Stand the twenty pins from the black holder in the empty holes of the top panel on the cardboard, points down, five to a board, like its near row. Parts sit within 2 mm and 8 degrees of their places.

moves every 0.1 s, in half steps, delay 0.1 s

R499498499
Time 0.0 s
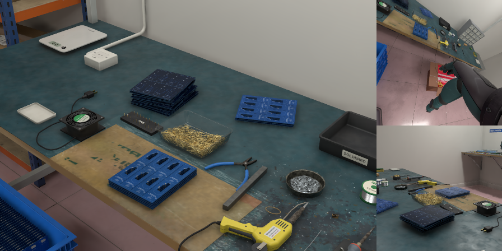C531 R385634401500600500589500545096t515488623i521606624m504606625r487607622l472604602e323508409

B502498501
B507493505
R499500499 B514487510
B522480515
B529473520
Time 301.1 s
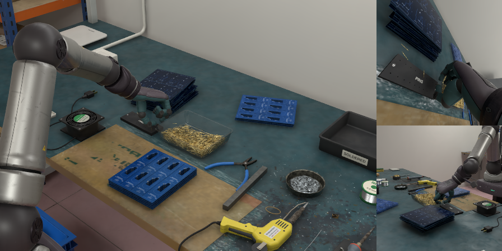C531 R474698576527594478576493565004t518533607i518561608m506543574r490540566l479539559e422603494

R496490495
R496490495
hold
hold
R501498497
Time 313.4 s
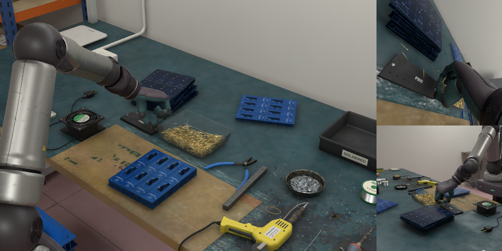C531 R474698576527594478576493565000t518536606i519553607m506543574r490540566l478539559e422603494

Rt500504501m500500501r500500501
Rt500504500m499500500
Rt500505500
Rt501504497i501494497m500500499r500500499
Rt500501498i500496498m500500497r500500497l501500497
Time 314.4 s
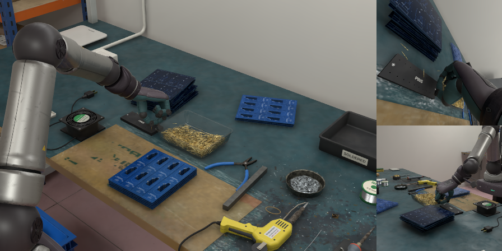C531 R474698576527594478576493565000t518540606i519551608m506544570r490540562l479539556e422603494

Ri503485489m500500497r500500497l501501498
Rm500500497l500500498
Rm500500497r500501497l500500498
hold
Rm500501498l500501499
hold
R501496497m500501498r499501499l500501499
R501492497
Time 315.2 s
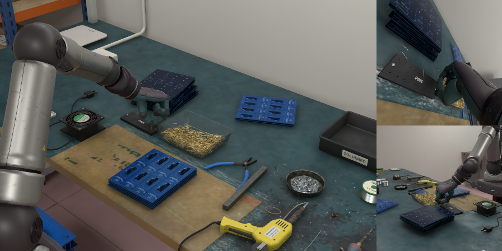C531 R474698576527594478576493565000t518540606i519551608m506545564r490541557l479541552e422603494

hold
R499492498r500502499l500501500
hold
hold
hold
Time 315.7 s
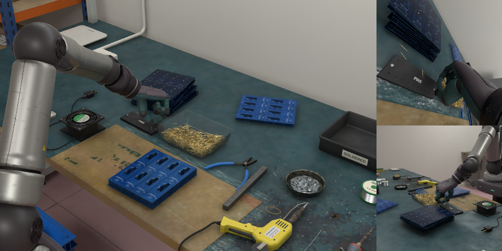C531 R474697576527594478576493565000t518540606i519551608m506545562r490543556l478542551e422603494

hold
R501494497
R501492497
R501490497
R499488496
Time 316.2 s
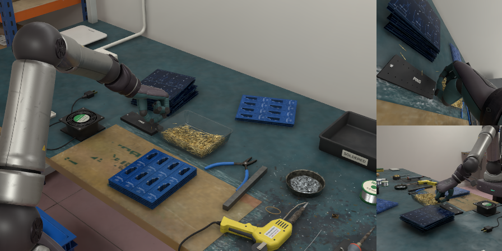C531 R474696576527594478576493565000t518540606i519551608m506545562r490543556l478542551e422603493

R499484496
R499478496
R501470497
R502452495
R502432489501500502500
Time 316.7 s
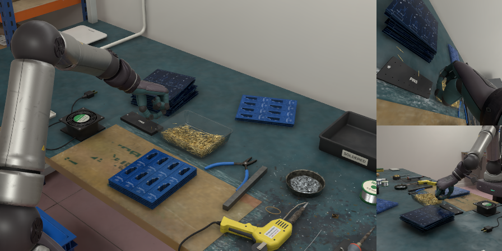C531 R474691576527594478576493565000t518540606i519551608m506545562r490543556l478542551e422601491

R503410473
R504400455499498503500e508454433
R507414424
R512442399
R512486382498498501500
